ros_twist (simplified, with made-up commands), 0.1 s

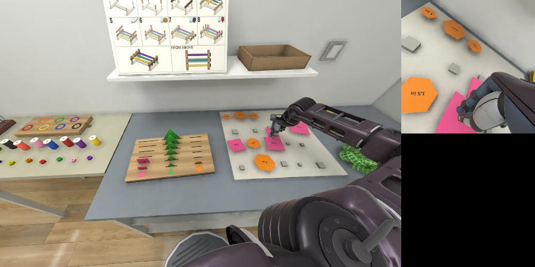R 335 -542 86, -18 15 -97, 75 -61 -23, 0, tips 12 33 104, 20 40 105, 5 41 105, -8 35 51, -18 34 46. Base. Head -28 47. Camera 120 -40 556, 60 -32 -73, -47 -88 0

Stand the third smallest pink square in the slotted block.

twist: {linear: {x: 0.010, y: -0.014, z: -0.004}, angular: {x: -0.05, y: -0.08, z: -0.26}}
gripper: {position: 0.001}
thumb: {thumb_x: 0.000, thumb_y: 0.000, thumb_z: 0.000}
index: {index_x: 0.000, index_y: 0.000, index_z: 0.000}
middle: {middle_x: 0.000, middle_y: 0.000, middle_z: 0.000}
ring: {ring_x: 0.000, ring_y: 0.000, ring_z: 0.000}
little: {little_x: 0.000, little_y: 0.000, little_z: 0.000}
cmd_vel: {linear: {x: 0.000, y: 0.000}, angular: {z: 0.00}}
head: {pan: 0.00, tilt: 0.00}
